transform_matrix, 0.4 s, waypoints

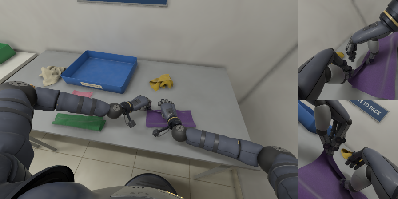R 529 11 35, 54 24 -81, 74 33 59, 40, tips 15 19 124, 21 74 125, 4 74 125, -13 75 122, -28 76 109. L 507 80 57, 30 -37 -88, -68 57 -47, 0, tips 13 -43 124, 22 -46 124, 4 -49 126, -13 -47 121, -28 -49 109. Base. Head 10 52. Camera 124 13 642, 60 11 -79, 17 -98 0
right matrix: -0.409 0.738 0.536 0.529 0.912 0.333 0.238 0.011 -0.003 0.587 -0.810 0.035; gripper: 0.040; thumb: 0.015 0.019 0.124; index: 0.021 0.074 0.125; middle: 0.004 0.074 0.125; ring: -0.013 0.075 0.122; little: -0.028 0.076 0.109
left matrix: -0.670 -0.678 0.302 0.507 -0.739 0.567 -0.365 0.080 0.077 -0.468 -0.881 0.057; gripper: 0.000; thumb: 0.013 -0.043 0.124; index: 0.022 -0.046 0.124; middle: 0.004 -0.049 0.126; ring: -0.013 -0.047 0.121; little: -0.028 -0.049 0.109
base: 0.000 0.000 0.000
head: 0.175 0.909

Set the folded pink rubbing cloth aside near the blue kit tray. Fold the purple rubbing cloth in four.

right matrix: -0.168 0.799 0.578 0.537 0.986 0.136 0.098 -0.031 -0.001 0.586 -0.810 0.035; gripper: 0.038; thumb: 0.015 0.021 0.124; index: 0.021 0.073 0.125; ring: -0.013 0.073 0.122; little: -0.028 0.075 0.109
left matrix: -0.670 -0.679 0.302 0.507 -0.739 0.567 -0.365 0.080 0.077 -0.467 -0.881 0.057; thumb: 0.017 -0.061 0.117; index: 0.020 -0.039 0.121; middle: 0.005 -0.043 0.123; ring: -0.013 -0.046 0.121
head: 0.177 0.909
